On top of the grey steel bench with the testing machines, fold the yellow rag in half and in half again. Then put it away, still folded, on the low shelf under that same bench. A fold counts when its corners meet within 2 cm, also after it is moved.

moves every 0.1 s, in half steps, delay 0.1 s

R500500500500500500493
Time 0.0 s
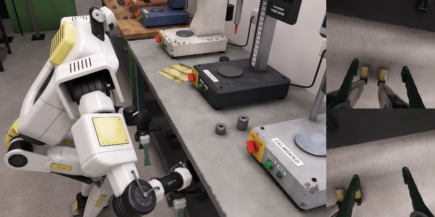C533 R515775445500600500528500404124e478672387 L474766536500600500528500404124e404713590

R495492510507496496500 L493498512
R483478528518488489485 L485494534501500498500
R476468540525484485500 L478490548501500496500
R475464545526482482493 L475490551501500496500
R479466542527482480500 L476490548501500496500
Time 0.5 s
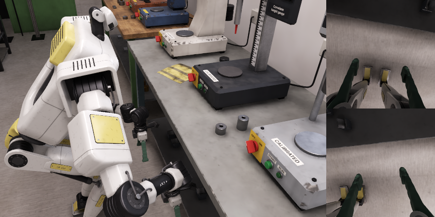C533 R511769452509598515539511408102e471665379 L470764545503600500528500404124e398713597

R477466542526482480494 L478492548501500498500
R480468539521482477500 L480492547501500498500
R481470535516482477495 L482494545
R482474530511480474500 L484496540502500499500
R483478528506478471495 L485496535
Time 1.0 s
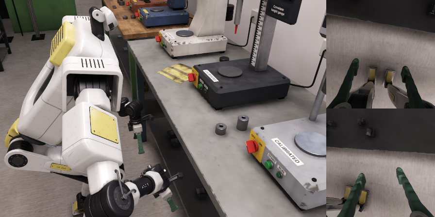C533 R505761462524591534557515419091e462655371 L465762557505600501528499404124e389712605

R484480523502478470500 L487496535
R486480523500480471495 L488498537
R488480522498480471500 L487498535
R488480522498482471495 L489498532
R488482522496482470500 L489498532
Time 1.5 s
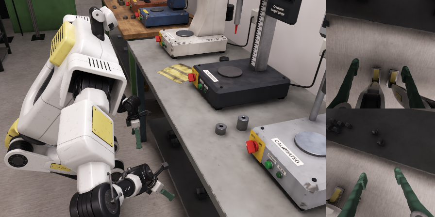C533 R501756468540583540574498432077e453656369 L461761567505600501528500404124e381711608

R486482523493482469495 L489498534
R485482521491484469500 L489498534
R487486518489484470496e440538517 L489498534
R487490518485486469500e434546525 L489500532501500502500
R487492518483488470495e425552534 L492500531
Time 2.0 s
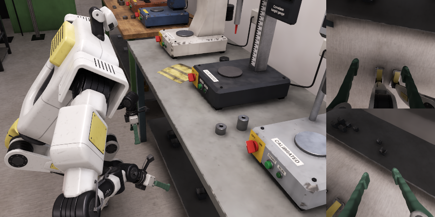C533 R497752474555573540579471446068e438665373 L458761576504600501528500404124e374709609

R486492517481490470500e418552540 L492500531501500502500
R486494517479490471496 L492502531501500502500
R486492517478492473500 L492502529501500502500
R488492516476492474496 L492500531501500502500
R486494517476492474500 L492500531499500504500
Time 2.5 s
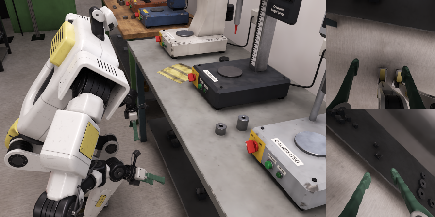C533 R493749478569564533572442462055e418677384 L456761584503600500528500404124e369708606

R486494517476492474495 L492500531
R485492515476494474500 L492500531
R486492517474494474500 L492502531501500502500
R489494513480496481500 L494502523
hold
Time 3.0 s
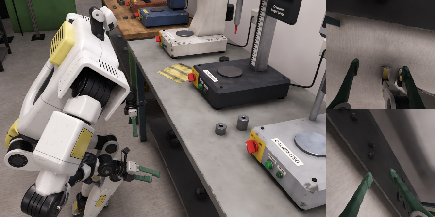C533 R490747482581554524558421481050e403684397 L454761592500600499528499404124e366707601

hold
R500500500500500500500
R500498500 L501498502
R500494500e498492499 L500492500e501494502
R502486499e492484500 L502484499e502486499
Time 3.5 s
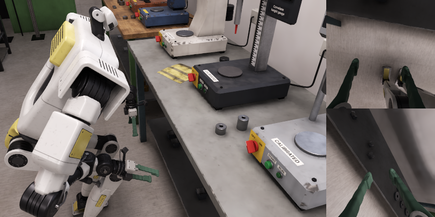C533 R490747482581553524557420481050e403683398 L454760592500600500528500404124e366707602

R500480500e488476503 L502478499e501478496
R500474500e487472504 L500474500e498474494
R502466499e486466502 L500468500e498468494
R501460502e486462502 L500462500e498462494
R501456502e486458502 L500456500e498458494
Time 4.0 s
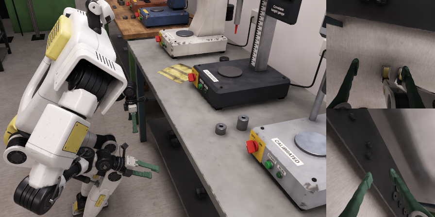C533 R490738482581553524557420481050e399675399 L455752592500600500528500404124e367699601

R500450500e484456503 L500450500e499458496
R500446500501500498500e484456501 L501446502e501460496
R500452500e488458501 L501452502e501460496
R500458500500500500500e490460501 L500456500e499460496
R502458499e492462502 L499460498e499460496
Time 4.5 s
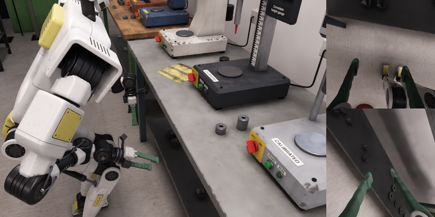C533 R490725482582552524557420481050e395664399 L455738593500600500528500404124e367688599

R500458500e492462502 L500460500e499462496
R500458500e492462502 L502458499e499462496
R500458500e492462502 L502456499e499462496
R500458500e492462502 L500456500e499462496
R500456500e492462502 L500456500e499462498
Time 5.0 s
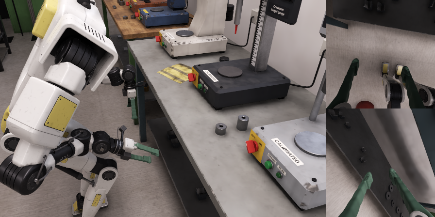C533 R490713482582552524557420481050e393654400 L455727592500600500528500404124e367677598

R500458500e494462502 L500458500e499462498
R500458500e494462502 L500458500502500499500e499462498
R500460500e494464502 L500460500e499462498
R500460500e494464502 L500460500e499462498
R502456501e494464502 L501458502e501462498
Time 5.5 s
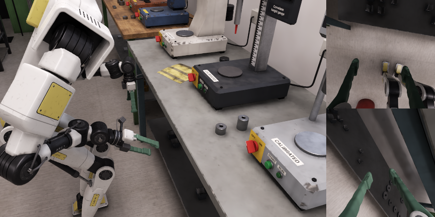C533 R490702482582553524557420481050e392644400 L455715592501600501528501404124e367667598

R502456501e494462502 L502458501e501462498
R500456500e494462502 L502456499e501462498
R500458500e494462500 L500456500e501462498
R500460500e496462501 L500458500e499462498
R500458500e494462502 L502458499e501460498
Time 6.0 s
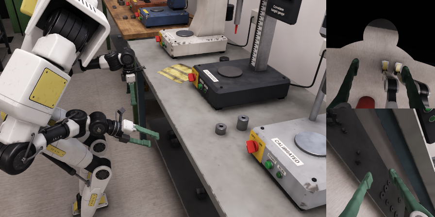C533 R490690483582552524557420481050e390633401 L455703593501600501528500404124e368656597

R502458499e494462502 L502458499e501460496
R502456501e496462501 L501456502e499460496
R500454500e496460501 L501454502e499458498
R500454500e494460500 L502454499499500498500e499456498
R502456499499500498500e494460502 L502456499e499458496
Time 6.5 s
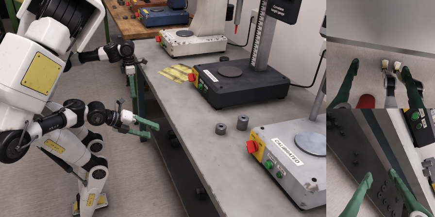C533 R491678483582552524557420481050e389623401 L455691593501600501528500404124e368645596

R500458500e494462502 L500458500e501458496
R500458500e496462501 L500458500e501458496
R502458501e496462501 L502458499e501456496
R502458501e496460501 L502458501e501454496
R500456500e494460500 L501456502e500454494
